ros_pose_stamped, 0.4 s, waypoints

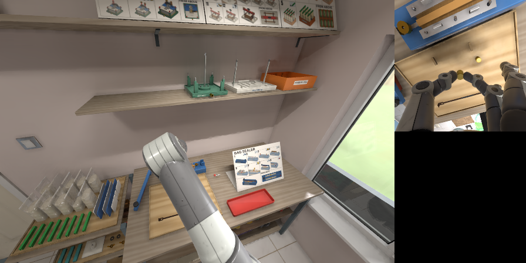R 635 60 119, 0 0 -100, -42 -91 0, 12, tips 0 -19 175, 30 97 176, 0 16 177, -30 94 176. Base. Camera 25 131 886, 81 -25 -53, -29 -96 0
pose: {position: {x: 0.6346, y: 0.0598, z: 0.1195}, orientation: {x: 0.977, y: -0.213, z: 0.002, w: 0.001}}
gripper: {position: 0.0117}
thumb: {thumb_x: 0.0000, thumb_y: -0.0186, thumb_z: 0.1752}
index: {index_x: 0.0303, index_y: 0.0969, index_z: 0.1758}
middle: {middle_x: 0.0000, middle_y: 0.0163, middle_z: 0.1774}
ring: {ring_x: -0.0303, ring_y: 0.0944, ring_z: 0.1761}
base: {forward: 0.0000, left: 0.0000, turn_left: 0.000}

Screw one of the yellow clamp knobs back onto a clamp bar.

pose: {position: {x: 0.7109, y: 0.0362, z: 0.1484}, orientation: {x: 0.984, y: -0.179, z: 0.002, w: 0.013}}
gripper: {position: 0.0000}
thumb: {thumb_x: 0.0000, thumb_y: -0.0050, thumb_z: 0.1693}
index: {index_x: 0.0303, index_y: 0.0973, index_z: 0.1757}
middle: {middle_x: 0.0000, middle_y: -0.0054, middle_z: 0.1679}
ring: {ring_x: -0.0303, ring_y: 0.0950, ring_z: 0.1761}
